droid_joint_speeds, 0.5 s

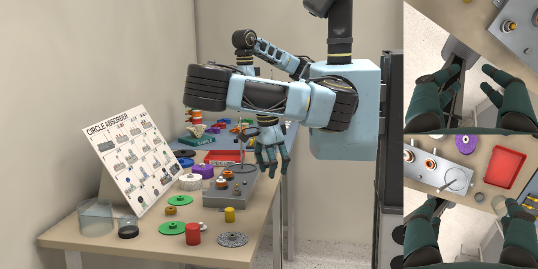R joints 84 74 -55 123 -75 115 -59, 362 -300 262, 1 0 -100, 34 -94 0, 112, tips 19 -66 131, 19 66 131, -19 66 131, -19 -66 131. L joints 105 30 -99 142 -80 74 54, 225 40 128, -7 -7 -99, 57 -82 2, 35, tips 19 26 131, 19 -25 131, -19 -25 131, -19 26 131. Torso joints 701. Base. Camera 77 1169 506, 29 -93 -23, -96 -28 -5

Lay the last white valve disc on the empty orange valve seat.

[0.00, 0.01, 0.00, 0.00, 0.00, 0.00, 0.00, 0.00, 0.000, 0.000, 0.000, 0.000, 0.000, 0.000, 0.000, 0.000, 0.000, 0.000, 0.000, 0.000, -0.06, 0.58, -0.24, -0.20, -0.22, 0.10, -0.60, 0.68, 0.000, 0.000, 0.000, 0.000, 0.000, 0.000, 0.000, 0.000, 0.000, 0.000, 0.000, 0.000, 0.000, 0.000, 0.000, 0.000]
